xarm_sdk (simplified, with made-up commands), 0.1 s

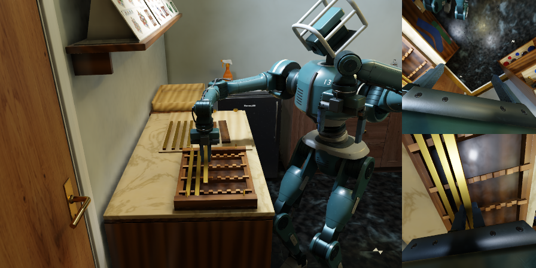R 563 -174 95, 0 0 -100, -77 64 0, 15. L 411 281 300, -1 0 -100, 0 100 0, 110. Base. Camera 1290 758 708, -56 -73 -39, -78 62 -4
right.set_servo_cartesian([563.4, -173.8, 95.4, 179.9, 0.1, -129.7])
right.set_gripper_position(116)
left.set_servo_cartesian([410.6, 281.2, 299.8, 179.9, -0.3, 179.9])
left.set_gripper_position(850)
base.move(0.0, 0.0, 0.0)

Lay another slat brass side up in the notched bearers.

right.set_servo_cartesian([561.9, -175.3, 83.4, 180.1, -0.6, -129.7])
right.set_gripper_position(0)
left.set_servo_cartesian([410.5, 281.2, 300.0, 179.9, -0.3, 180.0])
base.move(0.2, 0.1, 0.0)
